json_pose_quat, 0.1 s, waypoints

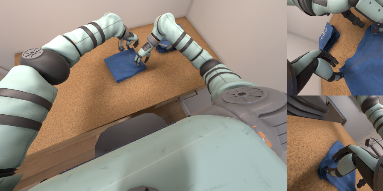R 466 -184 853, 0 7 -100, -15 99 7, 28, tips 13 19 104, 18 60 105, 3 60 105. L 599 -168 852, 25 4 -97, -14 99 0, 27, tips 12 -20 104, 18 -59 106, 4 -59 105. Base. Camera 136 -27 1303, 29 -18 -94, -38 -92 6
{"right": {"position": [0.466, -0.184, 0.853], "rotation": [0.001, -0.076, 0.997, 0.033], "gripper": 0.028, "thumb": [0.013, 0.019, 0.104], "index": [0.018, 0.060, 0.105], "middle": [0.003, 0.060, 0.105]}, "left": {"position": [0.599, -0.168, 0.852], "rotation": [0.125, -0.067, 0.990, 0.011], "gripper": 0.027, "thumb": [0.012, -0.020, 0.104], "index": [0.018, -0.059, 0.106], "middle": [0.004, -0.059, 0.105]}, "base": [0.000, 0.000, 0.000]}

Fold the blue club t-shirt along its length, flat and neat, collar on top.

{"right": {"position": [0.467, -0.187, 0.869], "rotation": [-0.003, -0.076, 0.996, 0.036], "gripper": 0.029, "thumb": [0.013, 0.018, 0.104], "middle": [0.003, 0.061, 0.105]}, "left": {"position": [0.600, -0.171, 0.866], "rotation": [0.125, -0.071, 0.989, 0.015], "gripper": 0.029, "thumb": [0.012, -0.018, 0.104], "index": [0.018, -0.060, 0.106], "middle": [0.004, -0.061, 0.105]}, "base": [0.000, 0.001, 0.000]}
